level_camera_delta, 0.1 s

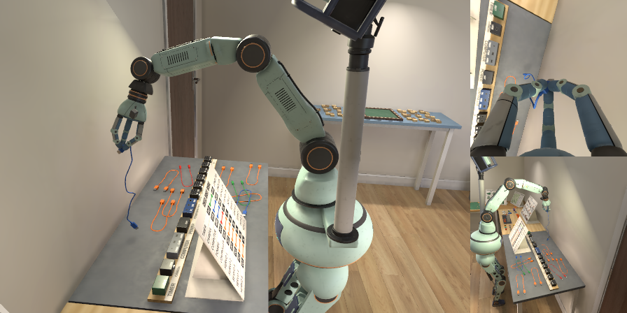R -348 444 1048, -29 91 -30, -93 -21 29, 4, tips 0 -11 146, 6 4 144, -11 6 146. Base. Camera 843, 2 41 91, 100 -4 0

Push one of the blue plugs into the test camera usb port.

R500500500500500500496t499509495i499500500m507490494 B500500500
